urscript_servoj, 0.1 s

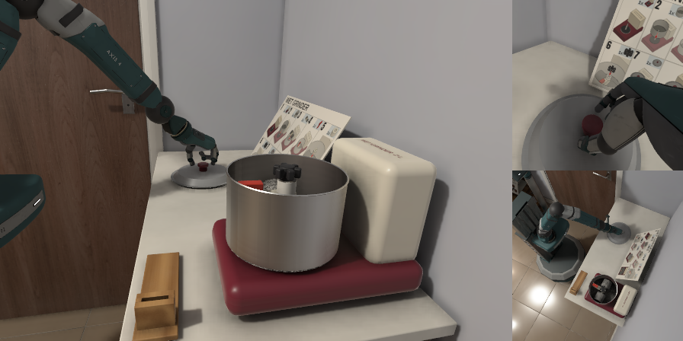R joints -32 24 114 -1 38, 536 341 836, -2 43 -90, 100 5 0, 32, tips 15 15 125, 15 79 125, 6 43 74. Torso joints 477. Base. Camera 556 -629 1149, 15 93 -33, 99 -14 4
servoj([-0.5662, 0.4141, 1.9924, -0.0259, 0.6700])
rq_move(171)
set_thumb([0.015, 0.015, 0.125])
set_index([0.015, 0.079, 0.125])
set_middle([0.006, 0.043, 0.074])
set_torso([0.477])
set_base([0.000, 0.000, 0.0000])

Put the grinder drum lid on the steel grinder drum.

servoj([-0.5672, 0.4373, 1.9999, -0.0585, 0.6710])
rq_move(172)
